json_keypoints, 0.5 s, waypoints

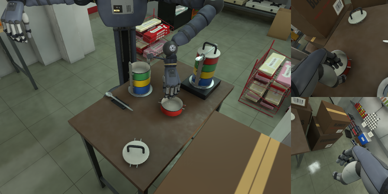R 460 -411 352, -1 0 -100, 99 -15 -1, 26, tips 15 26 125, 21 68 126, 5 67 125, -13 68 121, -28 69 110. L 560 189 67, -5 -11 -99, -99 -10 6, 26, tips 15 -26 124, 21 -67 125, 4 -68 126, -12 -68 121, -27 -70 109. Camera 1277 12 734, -72 8 -69, 10 99 0
{"right": {"points": [460.8, -410.8, 472.2, 437.2, -407.4, 352.3, 483.0, -414.1, 352.1], "thumb": [15.4, 26.1, 124.5], "index": [20.5, 67.6, 125.6], "middle": [4.5, 67.0, 125.4], "ring": [-12.8, 67.9, 121.2], "little": [-27.8, 69.5, 109.6]}, "left": {"points": [565.7, 201.5, 186.5, 537.1, 186.3, 68.7, 583.0, 190.8, 66.0], "thumb": [14.9, -26.2, 124.4], "index": [21.2, -67.1, 125.2], "middle": [3.6, -67.7, 125.6], "ring": [-12.5, -67.7, 121.4], "little": [-27.5, -69.9, 109.3]}}

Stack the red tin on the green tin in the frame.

{"right": {"points": [460.3, -410.5, 472.4, 436.9, -407.2, 352.5, 482.3, -413.9, 352.2], "thumb": [15.4, 26.2, 124.5], "index": [20.9, 68.0, 125.2], "middle": [4.5, 67.1, 125.3], "ring": [-12.8, 68.0, 121.1], "little": [-27.9, 69.5, 109.5]}, "left": {"points": [564.5, 200.4, 142.9, 536.7, 185.1, 24.9, 583.1, 189.6, 22.6], "thumb": [15.4, -25.9, 124.3], "middle": [2.8, -68.0, 126.1], "ring": [-12.5, -68.4, 121.2], "little": [-27.9, -69.6, 109.4]}}
